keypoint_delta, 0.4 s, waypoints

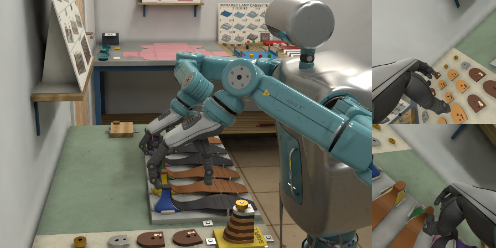R -65 526 1260, 0 100 0, -99 0 -14, 17, tips 17 24 107, 17 68 108, 7 44 65. L 1 395 836, 0 100 0, 99 0 12, 80, tips 15 1 125, 24 -94 125, 7 -94 125. Base. Camera 602, 1 32 95, 100 -2 0

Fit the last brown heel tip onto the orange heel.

R446480631496501500505501502t500501500i500499500m500500509 L500500500505500500496500499t500500500i500500500m500500500 B500500500
